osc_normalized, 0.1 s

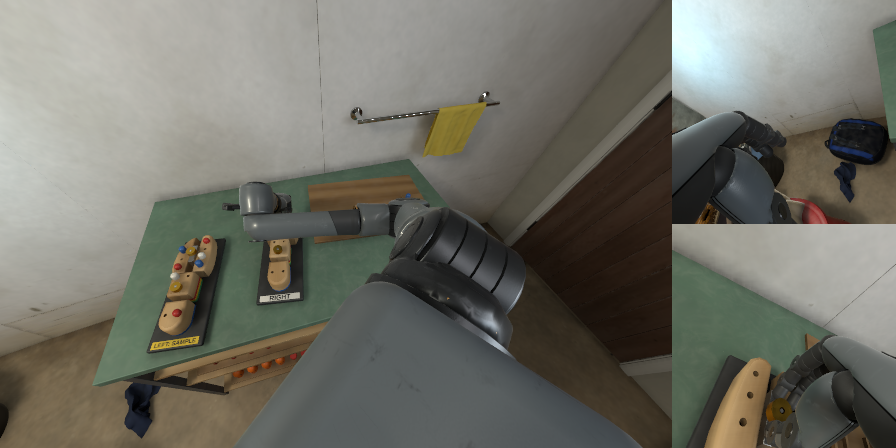R 536 -328 77, 0 0 -100, 49 -87 0, 21, tips 17 27 123, 25 65 125, 6 65 125, -14 43 57. L 414 443 356, 0 0 -100, -100 0 0, 96, tips 17 13 122, 29 -106 123, 6 -107 125, -18 -107 121. Base. Head -52 50. Camera 97 -61 629, 39 -51 -77, -79 -61 0

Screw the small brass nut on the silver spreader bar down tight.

[-0.005, -0.002, 0.002, -0.003, -0.001, 0.330, 0.45, 0.000, -0.016, 0.000, 0.000, 0.008, 0.000, 0.000, 0.016, 0.001, 0.000, 0.000, 0.000, 0.000, 0.000, 0.000, 0.000, 0.000, 0.000, -1.00, 0.000, 0.000, 0.000, 0.000, 0.000, 0.000, 0.000, 0.000, 0.000, 0.000, 0.000, 0.000, 0.000, 0.000, 0.000, 0.000, 0.000]
